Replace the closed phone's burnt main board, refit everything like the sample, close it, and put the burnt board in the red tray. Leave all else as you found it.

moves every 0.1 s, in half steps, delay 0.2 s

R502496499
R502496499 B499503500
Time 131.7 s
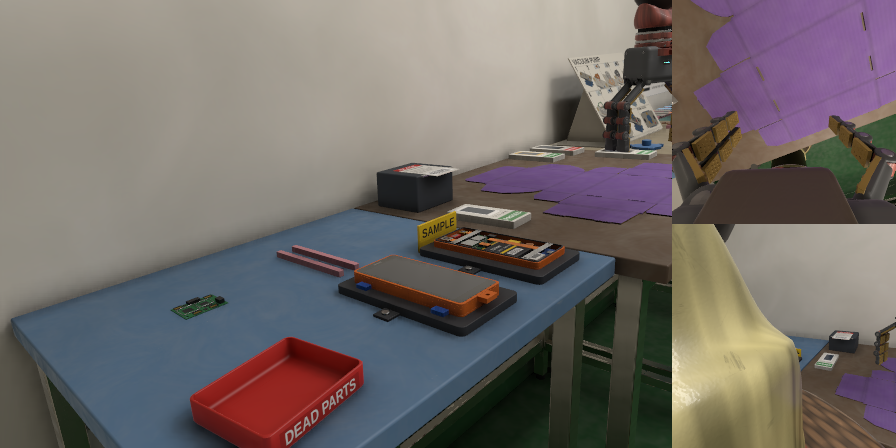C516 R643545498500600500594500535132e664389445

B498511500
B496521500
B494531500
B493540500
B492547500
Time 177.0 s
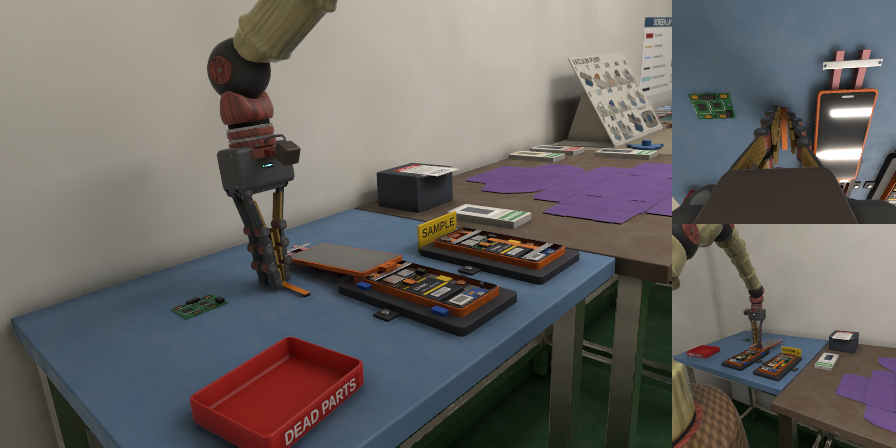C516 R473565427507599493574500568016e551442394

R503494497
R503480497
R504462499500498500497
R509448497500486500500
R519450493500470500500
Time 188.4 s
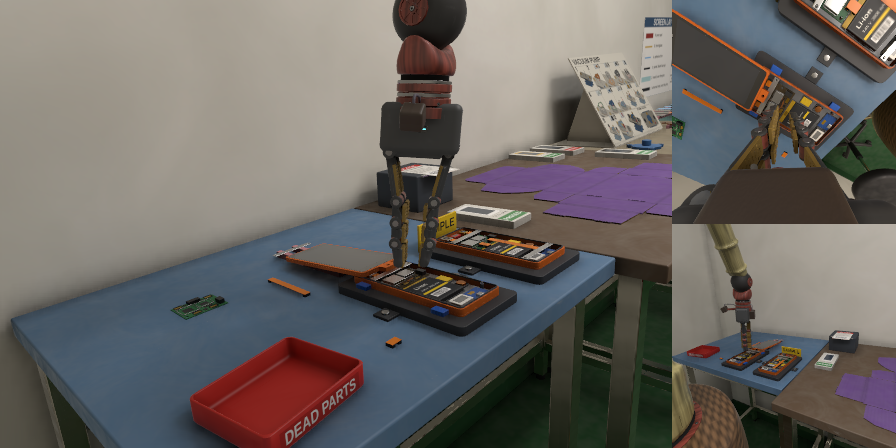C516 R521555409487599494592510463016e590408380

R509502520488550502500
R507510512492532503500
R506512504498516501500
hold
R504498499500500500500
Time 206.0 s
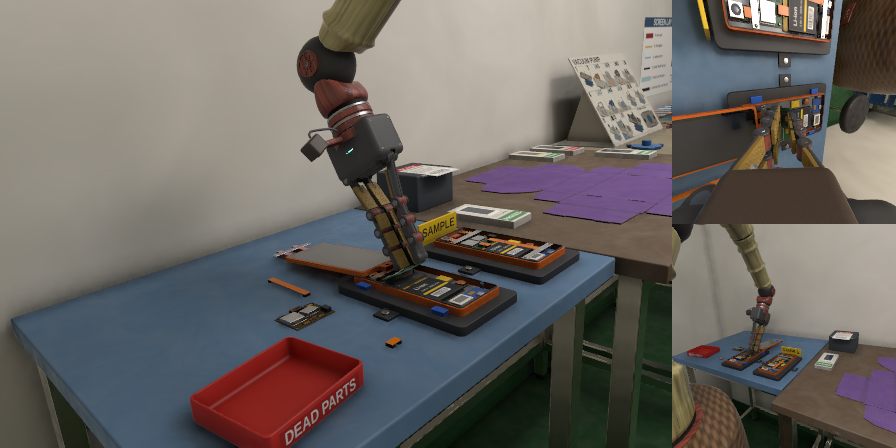C516 R520558415532588464561452437011e566429398

R503498497506500504500
R503496497506500504500
R504496499506500504500
R504498499504500505500
R504498499504500505500
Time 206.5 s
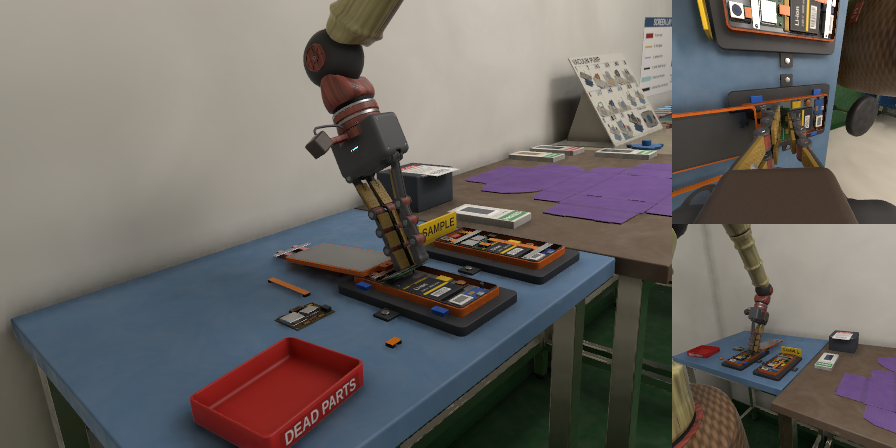C516 R520558415528591468563458435011e568426396

R502498499506500504500
R502498499506500504500
R503500497506500504500
R504498499506500504500
R502498499
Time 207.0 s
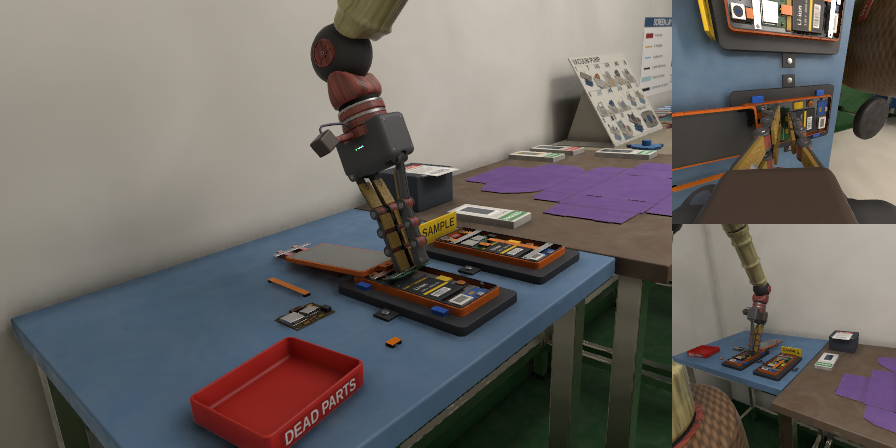C516 R520559415525593473565463433011e570424394

hold
hold
R502498499
R502500499501500502500
R502502499
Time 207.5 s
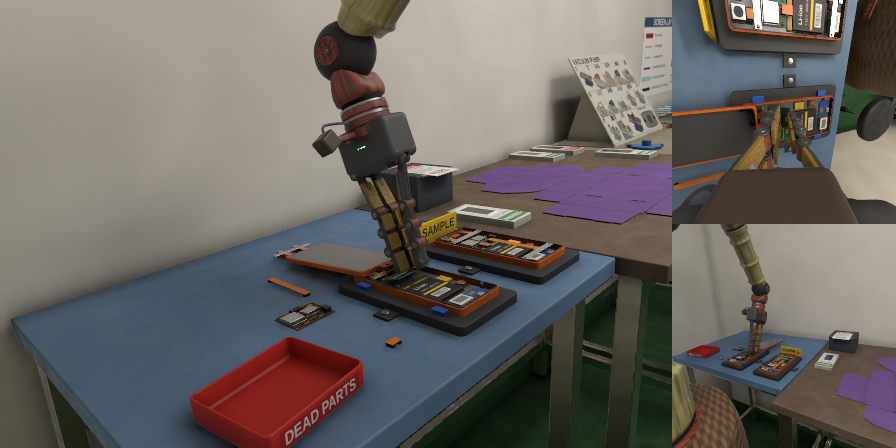C516 R520559415524594474565465433011e570424394

R502502499503502501500
hold
hold
R503500497503500503500
R503500497506500506500
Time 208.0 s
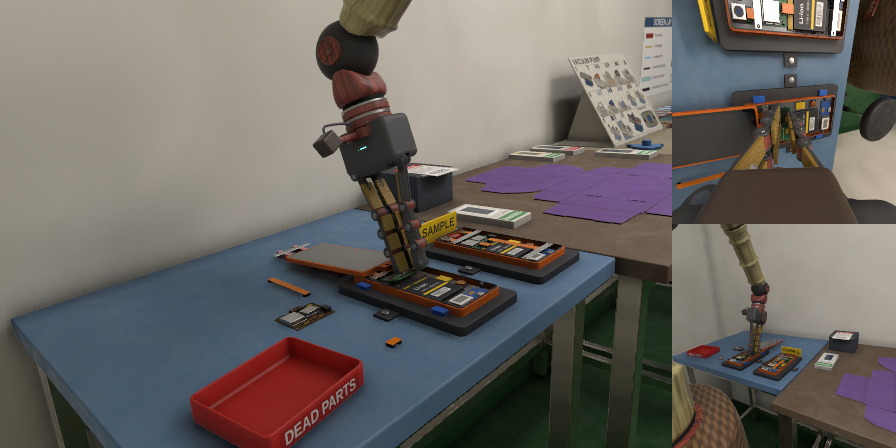C516 R520559415523594475565466432011e571423393

R503500497507500508500
R503498497506500506500
R504498499508500505500
R502498499509500507500
R503498497509500507500
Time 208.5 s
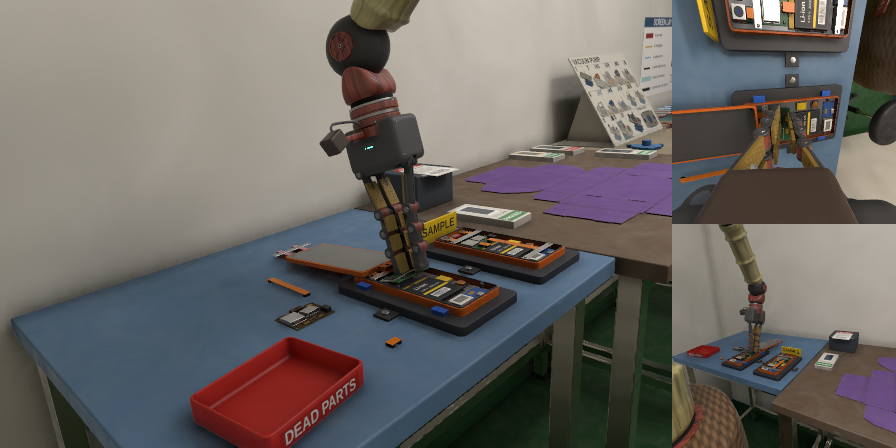C516 R520560415517597481567475430011e574420390

R504498499509500507500
R504500499509500507500
R504498499507500508500
hold
hold
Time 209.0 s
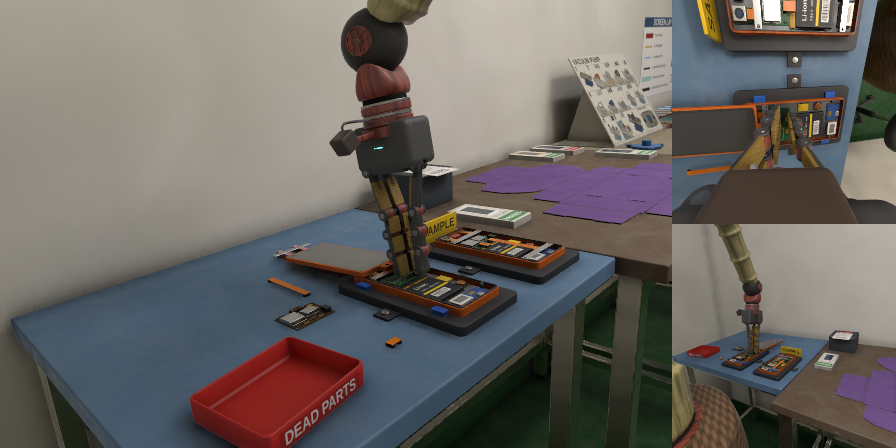C516 R521560414510599489568485428011e577417387

hold
R502498499503500501500
R501500497503500503500
R501500497503500503500
R502500499503500503500
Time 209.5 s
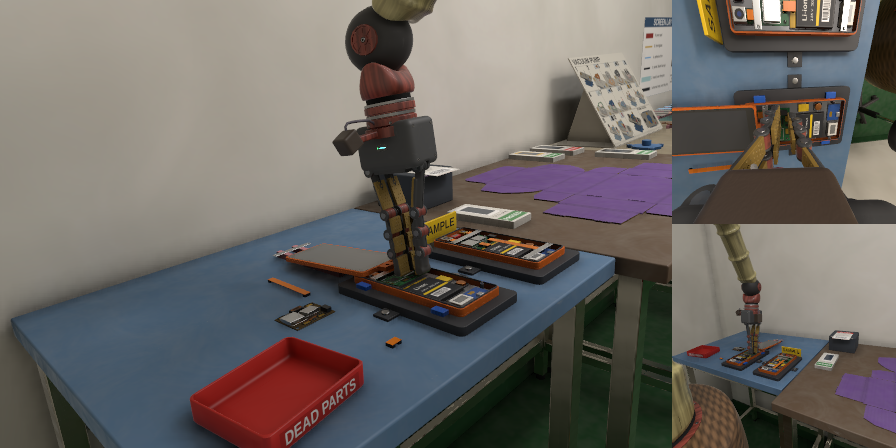C516 R521561414509599490568487428011e578417386

hold
hold
hold
R502498499
hold
R502496499501500502510
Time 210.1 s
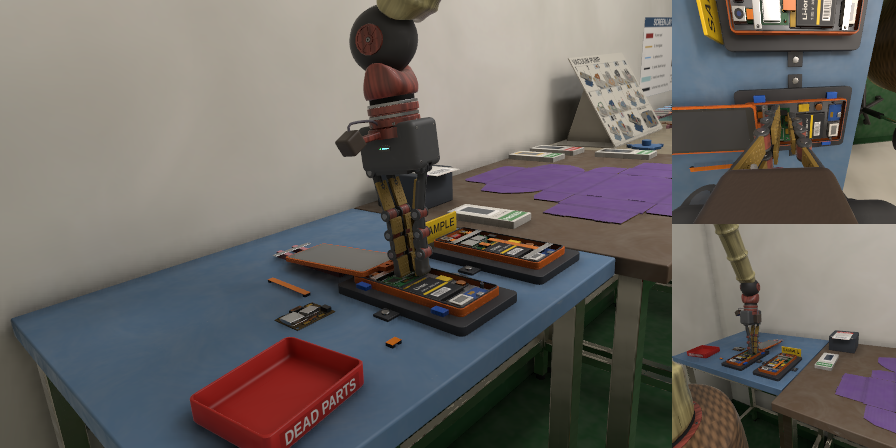C516 R521561414508599492568488428011e578416386

R502496499500500500505
R502496499500500500500
hold
R502498499
hold
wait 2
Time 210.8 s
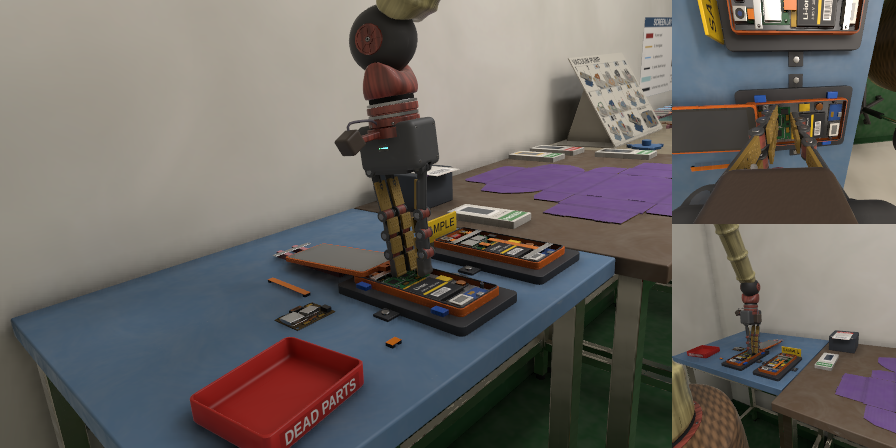C516 R521561414508599492568489428017e578416386

R504496499
R504490499
R502482499500500500484
R499474498500498500500
R499472498500492500500
R497478499500472500500
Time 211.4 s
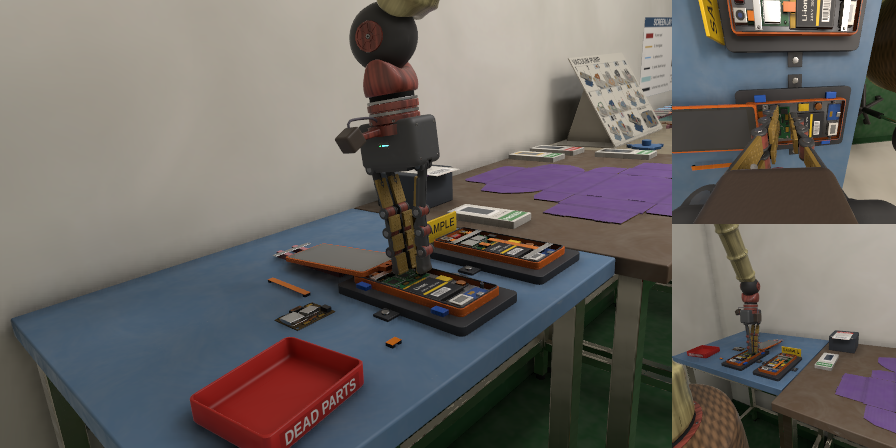C516 R521559414508599492568488428016e580415385

R497490499500452500500
R496498499500440500500
R494498500498434501500
R493498498499432503500
R493498498501432502500
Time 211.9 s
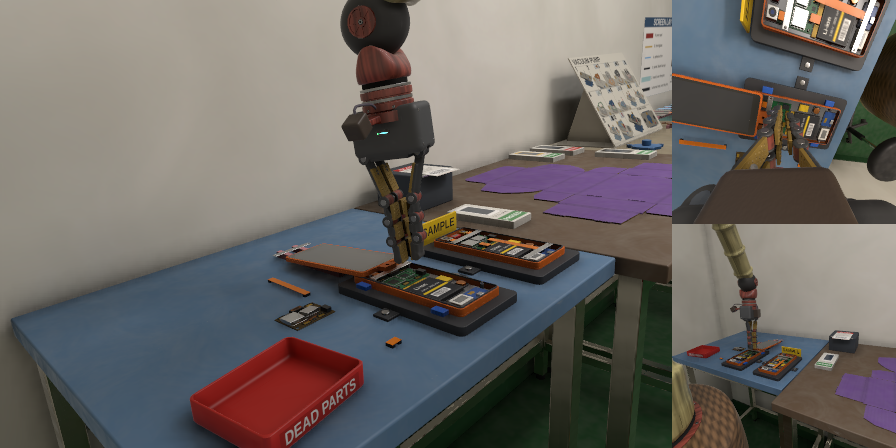C516 R519556414511599495591488459000e579415384

R493498498500432500500
R494498500500432500500
R494498500498432501500
R493498498498430501500
R493498498500430500500
